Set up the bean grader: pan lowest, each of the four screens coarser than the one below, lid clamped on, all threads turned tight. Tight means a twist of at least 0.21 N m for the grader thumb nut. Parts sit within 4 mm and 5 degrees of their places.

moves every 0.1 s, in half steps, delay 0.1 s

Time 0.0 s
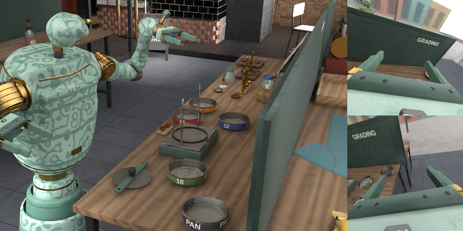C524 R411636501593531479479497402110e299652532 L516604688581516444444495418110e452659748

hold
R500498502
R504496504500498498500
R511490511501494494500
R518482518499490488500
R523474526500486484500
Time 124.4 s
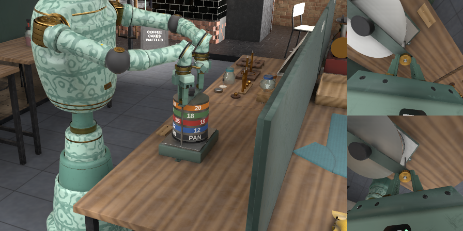C524 R511662650500600500535500406028e451605608 L533659698500600500495500600029e504601764

R498498501501616502500 L499500498499618502500
R498498501501614502500 L498500499499618502500
R498498501502614501500 L498500499500616500500
R498498501502616501500 L498500499500616500500
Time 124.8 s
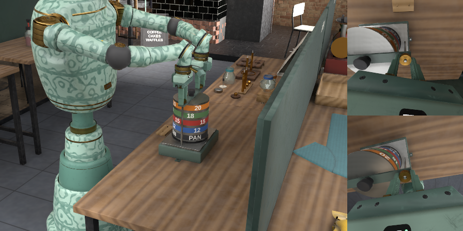C524 R511662650500600499455499411028e452601608 L532659698500600500571500570029e504604764

R498498501504616501500e503474497 L500500500502616501500
R498498501504616501500 L500500500501616502500
R499498502504616501500 L500500500499614502500
R499498502502616501500 L502500501500614500500e493526496
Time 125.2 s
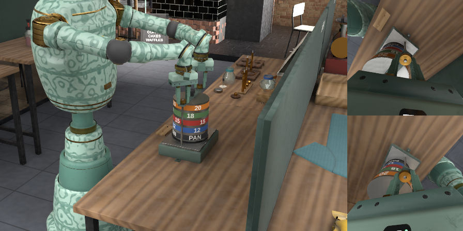C524 R511662650500600500404500474028e453596608 L532659697500600500600500495029e503608763

R499498502502616501500 L502500501500616500500
R498498501502616501500 L502500501500616500500
R498498501502616501500 L502500501500616500500
R498498501501614502500e503470505 L504500501500616500500
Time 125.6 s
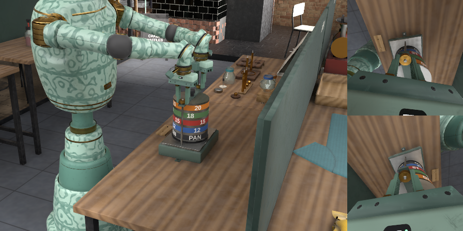C524 R511662650500600500416501554028e453592608 L532659698500600500563500422028e501613762

R499498502503614503500 L504500499500616500500
R499498504503616503500 L504500499500616500500
R499498504504614501500 L505500497500614500500e491524487
R499498504502602501500 L505500497501600498500
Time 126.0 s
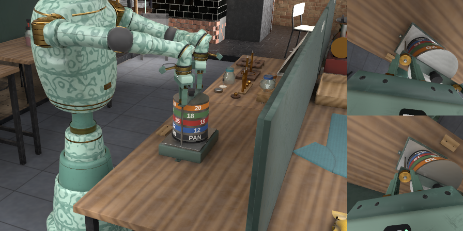C524 R511662650500600500483500599029e454587609 L532659698499600500486500401029e500616761

R499498504502586501500 L501500496500586500500
R497498503502574501500 L499500498500576500500
R497498503504568501500 L498500499500568500500
R499498504502562501500 L498500499500562500500
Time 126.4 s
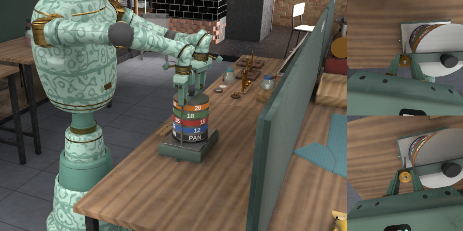C524 R511662649500600500540500592030e454583611 L533660698500600500433500426030e499620760

R501496502502556501500e503482511 L498500499500556500500
R501496502502548501500 L498500499500550500500
R501496502502542501500 L498500501500542500500
R499496504501530498500 L498500501500524500500e495510495
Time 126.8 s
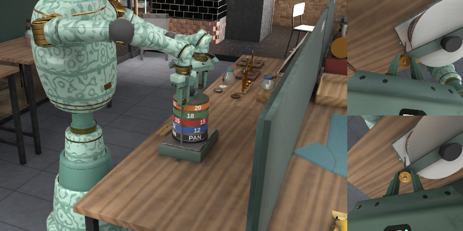C524 R511663649499600500571500571029e455580612 L533660697500600500410500456029e498622759

R499498504501514498500 L499498502500512500500
hold
hold
R499498504502500501523 L500498500500504500524
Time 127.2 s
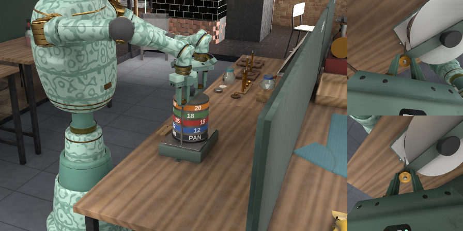C524 R511662649500600500577500564029e455579613 L532660697500600500408500462028e498623758

hold
R499498502
L498500501
R501494498 L498496499
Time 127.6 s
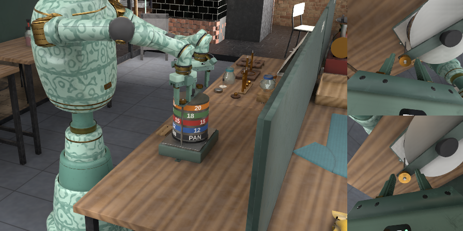C524 R511662650500600500577500564052e455579613 L533659698500600500407500463052e498623758

R500474500 L498476499
R497450497 L501452504
R488432484 L503432519
R476428466 L508426540
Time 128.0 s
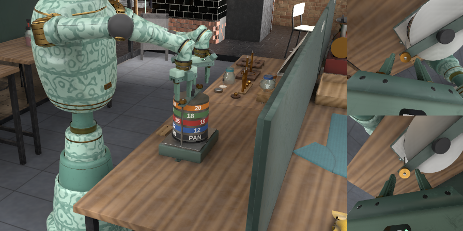C524 R511656649500600500577500564052e454576612 L533653698500600500407500464052e499620759

R462444444 L513444564
R453468431 L517466580
R457484436 L515484573
R469490454 L512490555e494482544
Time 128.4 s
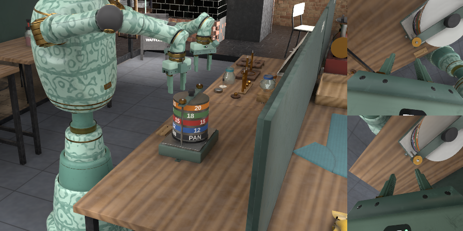C524 R503646638500600501577499564052e447567601 L536643712501600500407500464052e500611769

R482496474e484488483 L507494529
L503496511
hold
hold
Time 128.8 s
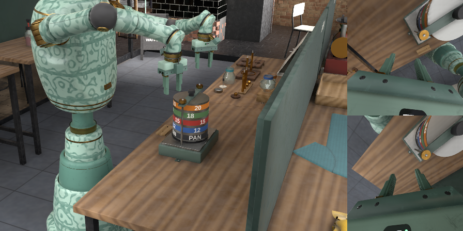C524 R500645633500600500577500564052e443564595 L537642717500600500407500464052e500609775

L498500499
hold
hold
hold
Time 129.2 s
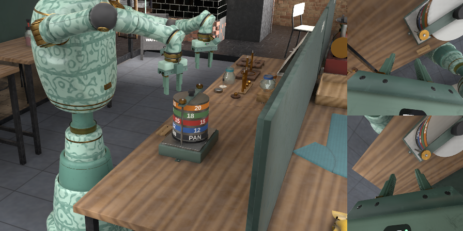C524 R500645633500600500577500564052e443564596 L537642717500600500407500464052e500609775

hold
hold
hold
hold
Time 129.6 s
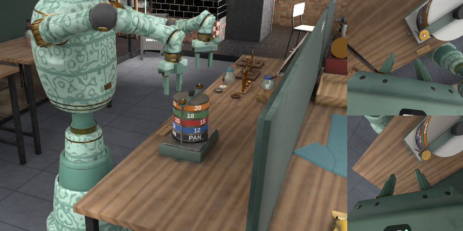C524 R500645633500600500577500564052e443564596 L537642717500600500407500464052e500609775

done
